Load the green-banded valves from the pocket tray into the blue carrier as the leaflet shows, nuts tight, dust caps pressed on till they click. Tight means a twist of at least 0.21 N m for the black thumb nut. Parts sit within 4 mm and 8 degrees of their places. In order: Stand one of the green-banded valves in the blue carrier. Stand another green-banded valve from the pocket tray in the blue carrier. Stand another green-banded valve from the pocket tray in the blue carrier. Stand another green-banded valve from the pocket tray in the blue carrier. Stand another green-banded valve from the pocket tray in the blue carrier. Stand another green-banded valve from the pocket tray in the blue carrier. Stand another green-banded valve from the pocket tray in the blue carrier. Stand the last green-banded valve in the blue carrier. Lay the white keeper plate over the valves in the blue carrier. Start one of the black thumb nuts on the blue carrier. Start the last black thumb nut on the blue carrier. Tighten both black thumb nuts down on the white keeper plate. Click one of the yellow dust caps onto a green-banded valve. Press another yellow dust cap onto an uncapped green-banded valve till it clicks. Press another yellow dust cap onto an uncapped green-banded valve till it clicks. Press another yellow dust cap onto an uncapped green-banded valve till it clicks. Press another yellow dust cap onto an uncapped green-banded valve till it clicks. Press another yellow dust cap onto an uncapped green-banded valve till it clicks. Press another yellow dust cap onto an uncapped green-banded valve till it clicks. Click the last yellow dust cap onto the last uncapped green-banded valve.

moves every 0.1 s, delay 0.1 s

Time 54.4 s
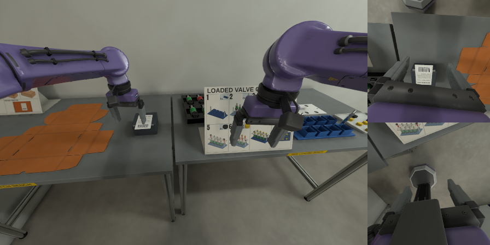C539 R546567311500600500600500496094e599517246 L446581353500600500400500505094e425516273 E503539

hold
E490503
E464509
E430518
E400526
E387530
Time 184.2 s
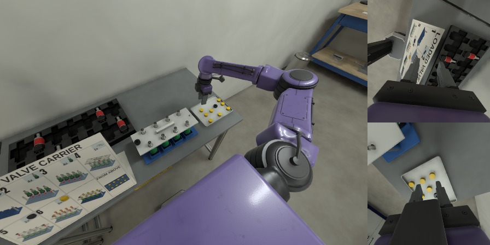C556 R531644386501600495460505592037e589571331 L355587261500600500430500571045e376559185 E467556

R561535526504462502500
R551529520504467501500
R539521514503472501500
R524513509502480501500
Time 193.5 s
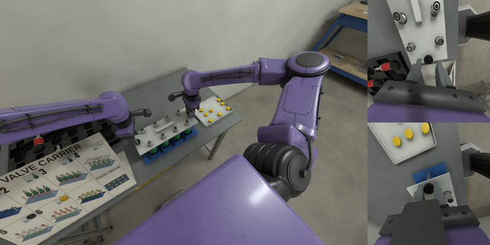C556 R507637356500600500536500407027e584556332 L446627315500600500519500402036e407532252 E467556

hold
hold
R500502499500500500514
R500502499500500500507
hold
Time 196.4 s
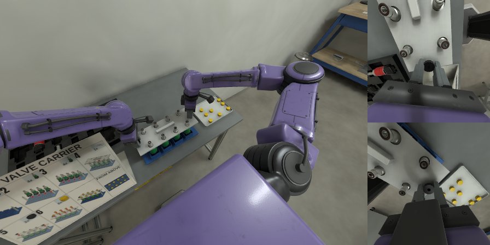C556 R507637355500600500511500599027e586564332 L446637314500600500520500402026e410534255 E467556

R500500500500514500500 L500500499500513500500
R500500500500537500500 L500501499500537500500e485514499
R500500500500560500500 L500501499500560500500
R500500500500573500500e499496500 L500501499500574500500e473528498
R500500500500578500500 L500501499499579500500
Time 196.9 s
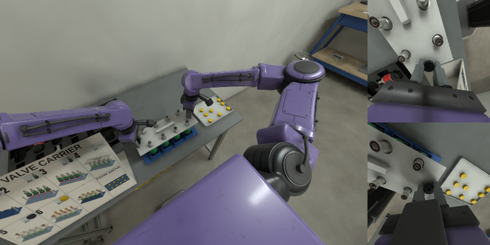C556 R507637355500600500549500587027e586562332 L446637314499600500479500402026e405539255 E467556

R500500500500580500500 L500501499499580500500e476531497
R500500500500580501500 L500501498499580500500
R500500500500580501500 L500501498499580500500e481531497
R500500500500580501500 L499501498499581500500
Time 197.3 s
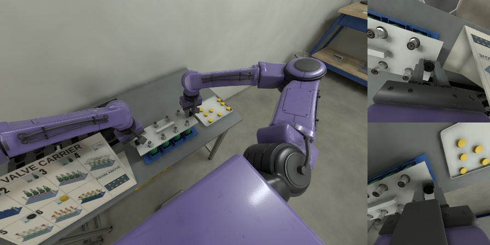C556 R507637355500600500599500517027e585560332 L446637314500600501411500454026e398548254 E467556

R501500500500580501500e498493500 L499501498499581500500e485530497
R501500500500581500500 L499501498499581500500
R501500500500581500500e499493499 L499501498499580500500e489529498
R501500500500567500500 L499501498499567500500
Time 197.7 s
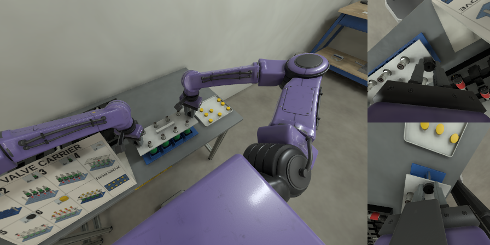C556 R507637355500600500575500434027e584557332 L446637314500600501408500540026e394557253 E467556

R501500500500543500500 L498501498499544500500
hold
L498501498
hold
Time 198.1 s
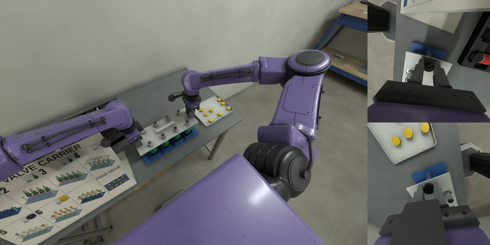C556 R507637355500600500536500407027e583556332 L446637314500600501438500578026e393560253 E467556

hold
R501500500501500500515 L498501498499500501515
R501500500501500500507 L498501498499500500508
hold
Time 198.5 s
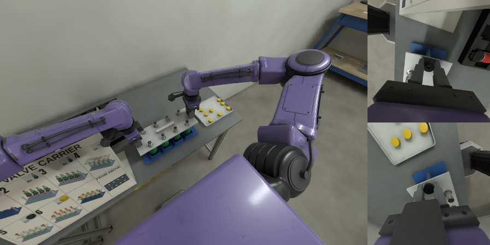C556 R507637355500600500535500406042e584556332 L446637314500600500438500579041e393561253 E467556

L500500500500500500500
R500500500500496500500 L500500500500496500500
R500500500500475500500 L500500500500475500500e502494501
R500500500500451500500e501507501 L500500500500451500500
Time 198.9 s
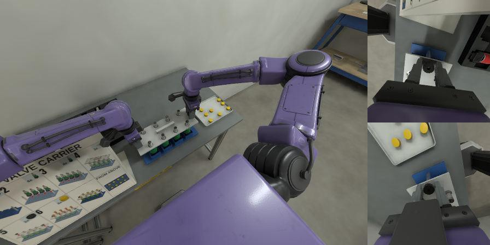C556 R507637356500600501537501407034e584556332 L446637314500600500437500577034e393560253 E467556

R500499500500432500500 L500500500500432500500
R500500500500423499500e503511501 L500499500500423501500e511474503
R501500500500421499500 L500499500500421501500
R500500500500420499500 L500499500500420500500e513474502
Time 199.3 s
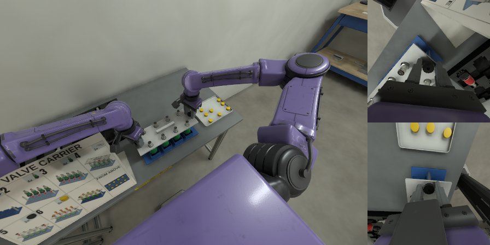C556 R507637356500600501589500454034e585559332 L446637314500600500401500517034e396553254 E467556

R500500500500420500500 L500499500500420500500
R500500500500420500500 L500499500500420500500e516474502
R500500500500420500500 L500499500500420500500
R500500500500420500500e502508500 L500500500500420500500e520474502
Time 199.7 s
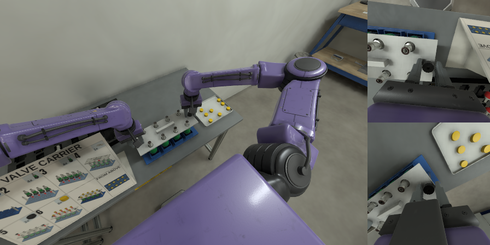C556 R507637356500600500592500540034e585561332 L446637314500600500425500434034e401544255 E467556

R500500500500420500500 L500500500501420500500e523473502
R500500500500424500500 L500500500500424500500
R500500499500444500500 L500499500500445500500e518482501
L499499500500469500500
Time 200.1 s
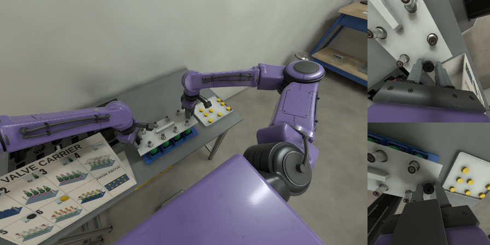C556 R507638356500600500529500596034e586564332 L446638314500600500502500400034e409536255 E467556

R500500499
hold
hold
R500500500501500500500 L500500500500500500500
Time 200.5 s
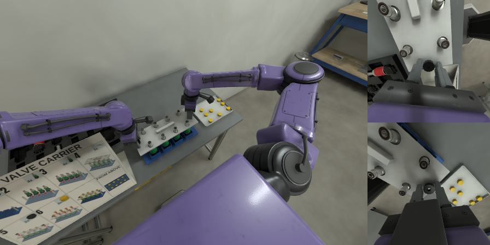C556 R507637355500600500511500599034e586564332 L446637314500600500519500402034e410535255 E467556

hold
hold
hold
R500499500500500500466 L500500500500500500466
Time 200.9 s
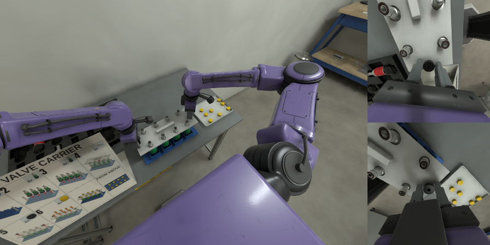C556 R507637355500600501511499599034e586564332 L446637314500600500520500402034e409535255 E467556

hold
hold
hold
R500500500500513500500 L500500499500513500500
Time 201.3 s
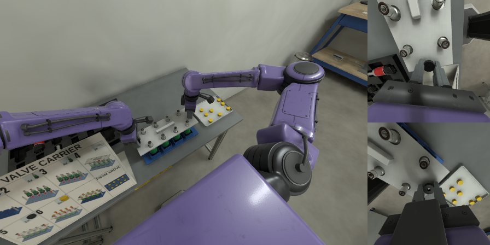C556 R507637355500600501511499599026e586564332 L446637314500600500520500402026e410535255 E467556

R500500500500537500500 L501500499500537500500e486513499
R500500500500560500500 L501500499500560500500
R500500500500573500500e498496500 L501500499500574500500e475527498
R500500500500578500500 L501500499500579500500
